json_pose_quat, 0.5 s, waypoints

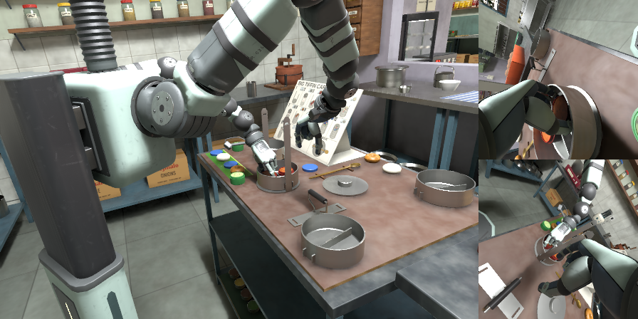R 407 -307 977, 1 1 -100, 37 93 1, 38, tips 12 4 104, 13 73 105, 6 36 62, -8 34 55. L 471 -132 829, 22 -9 -97, 42 91 2, 32, tips 13 -8 105, 13 -68 105, 5 -38 53, -8 -36 47. Base. Camera -303 -647 1268, 72 59 -37, 60 -79 -9
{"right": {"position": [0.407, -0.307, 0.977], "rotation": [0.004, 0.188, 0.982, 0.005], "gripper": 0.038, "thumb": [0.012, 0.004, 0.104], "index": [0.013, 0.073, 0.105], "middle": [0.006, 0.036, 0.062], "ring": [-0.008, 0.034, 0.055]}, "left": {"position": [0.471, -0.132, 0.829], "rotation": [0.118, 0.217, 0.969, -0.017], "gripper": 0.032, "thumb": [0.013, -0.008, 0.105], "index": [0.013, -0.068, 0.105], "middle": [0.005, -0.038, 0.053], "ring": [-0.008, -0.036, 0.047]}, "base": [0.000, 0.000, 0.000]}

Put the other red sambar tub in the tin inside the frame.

{"right": {"thumb": [0.012, 0.005, 0.104]}, "left": {"position": [0.471, -0.132, 0.826], "rotation": [0.119, 0.217, 0.969, -0.018], "gripper": 0.038, "thumb": [0.013, -0.003, 0.105], "index": [0.013, -0.073, 0.105]}}
